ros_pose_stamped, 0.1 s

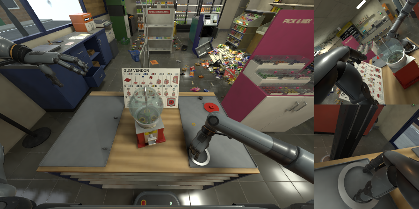R 341 -228 21, -8 -8 -99, -61 79 -1, 36, tips 19 10 127, 27 82 128, 6 44 75, -13 40 67. L 519 361 383, 8 -40 -91, -19 90 -40, 96, tips 17 18 119, 29 -109 122, 6 -112 122, -18 -112 118. Base. Head 0 46. Camera 130 1 625, 70 0 -72, 0 -100 0
right_pose: {position: {x: 0.3405, y: -0.2275, z: 0.0214}, orientation: {x: 0.320, y: -0.946, z: 0.022, w: 0.052}}
right_gripper: {position: 0.0363}
right_thumb: {thumb_x: 0.0191, thumb_y: 0.0098, thumb_z: 0.1269}
right_index: {index_x: 0.0266, index_y: 0.0817, index_z: 0.1285}
right_middle: {middle_x: 0.0056, middle_y: 0.0435, middle_z: 0.0751}
right_ring: {ring_x: -0.0131, ring_y: 0.0403, ring_z: 0.0669}
left_pose: {position: {x: 0.5195, y: 0.3613, z: 0.3829}, orientation: {x: -0.100, y: 0.973, z: -0.206, w: 0.022}}
left_gripper: {position: 0.0960}
left_thumb: {thumb_x: 0.0168, thumb_y: 0.0181, thumb_z: 0.1186}
left_index: {index_x: 0.0294, index_y: -0.1090, index_z: 0.1222}
left_middle: {middle_x: 0.0056, middle_y: -0.1116, middle_z: 0.1219}
left_ring: {ring_x: -0.0185, ring_y: -0.1118, ring_z: 0.1182}
base: {forward: 0.0000, left: 0.0000, turn_left: 0.000}
head: {pan: 0.000, tilt: 0.802}

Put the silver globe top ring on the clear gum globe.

right_pose: {position: {x: 0.3407, y: -0.2285, z: 0.0298}, orientation: {x: 0.319, y: -0.946, z: 0.026, w: 0.050}}
right_gripper: {position: 0.0960}
right_thumb: {thumb_x: 0.0153, thumb_y: -0.0395, thumb_z: 0.1066}
right_index: {index_x: 0.0317, index_y: 0.1323, index_z: 0.1074}
right_middle: {middle_x: 0.0056, middle_y: 0.0435, middle_z: 0.0743}
right_ring: {ring_x: -0.0131, ring_y: 0.0408, ring_z: 0.0666}
left_pose: {position: {x: 0.5201, y: 0.3609, z: 0.3828}, orientation: {x: -0.100, y: 0.973, z: -0.206, w: 0.021}}
left_thumb: {thumb_x: 0.0166, thumb_y: 0.0189, thumb_z: 0.1188}
left_index: {index_x: 0.0295, index_y: -0.1125, index_z: 0.1206}
left_middle: {middle_x: 0.0056, middle_y: -0.1114, middle_z: 0.1219}
left_ring: {ring_x: -0.0182, ring_y: -0.1121, ring_z: 0.1181}
